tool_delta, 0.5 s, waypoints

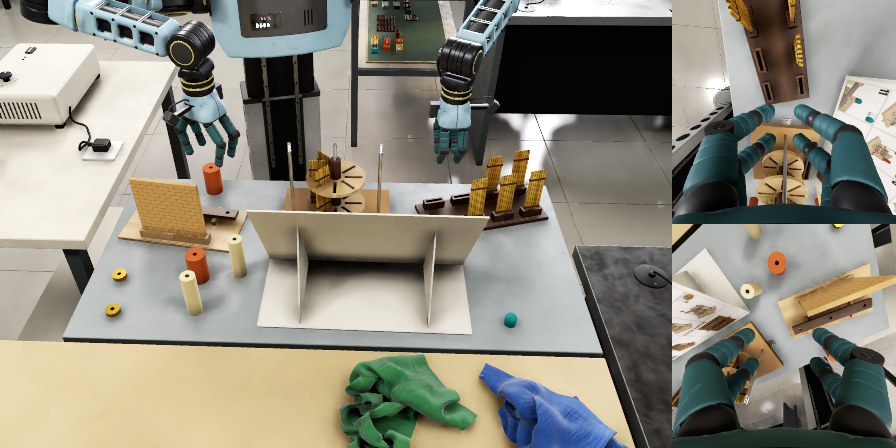R -258 692 1026, 0 100 0, -84 0 54, 59, tips 19 -38 131, 19 38 131, -19 38 131, -19 -38 131. L 230 760 1108, -1 100 2, 2 2 -100, 19, tips 19 18 131, 19 -17 131, -19 -17 131, -19 18 131. Base. Camera 1754, -1 65 76, 100 1 0

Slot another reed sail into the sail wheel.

R500500500500500500501t500499500i500500500m500500500r500500500 L560523536498501476501t500500500i500500500m500500500r500500500 B500500500
